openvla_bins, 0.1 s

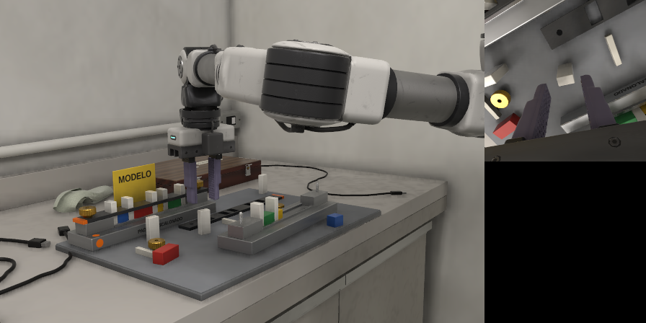R -69 58 1003, 1 98 18, 81 -12 58, 35. Camera 317, -2 -98 -18

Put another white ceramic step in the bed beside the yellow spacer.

128 133 129 128 128 128 81
